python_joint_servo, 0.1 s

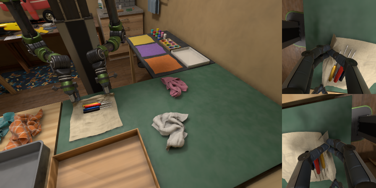R joints -31 -20 119 -22 -68 -143, 357 -98 43, -4 0 -100, -100 7 4, 0, tips 0 -9 145, 12 2 146, -12 3 146. L joints -31 -19 118 -22 -69 -142, 361 90 44, -4 0 -100, 100 6 -4, 0, tips 0 5 146, 12 -5 147, -12 -5 146. Torso joints 658. Base. Camera 993 123 600, -69 21 -70, 32 95 -4
right.servo_j([-0.535, -0.355, 2.078, -0.385, -1.182, -2.489])
right.gripper.move(0.000)
right.move_thumb(0.000, -0.009, 0.145)
right.move_index(0.012, 0.002, 0.146)
right.move_middle(-0.012, 0.003, 0.146)
left.servo_j([-0.548, -0.332, 2.065, -0.385, -1.196, -2.486])
left.gripper.move(0.000)
left.move_thumb(0.000, 0.005, 0.146)
left.move_index(0.012, -0.005, 0.147)
left.move_middle(-0.012, -0.005, 0.146)
torso.move(0.658)
base.move(0.000, 0.000, 0.000)

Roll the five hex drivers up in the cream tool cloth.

right.servo_j([-0.472, -0.272, 2.074, -0.296, -1.316, -2.598])
right.move_thumb(0.000, 0.016, 0.129)
right.move_index(0.012, -0.019, 0.135)
right.move_middle(-0.012, -0.016, 0.135)
left.servo_j([-0.489, -0.251, 2.060, -0.303, -1.324, -2.590])
left.move_thumb(0.000, -0.023, 0.127)
left.move_index(0.012, 0.018, 0.135)
left.move_middle(-0.012, 0.016, 0.135)
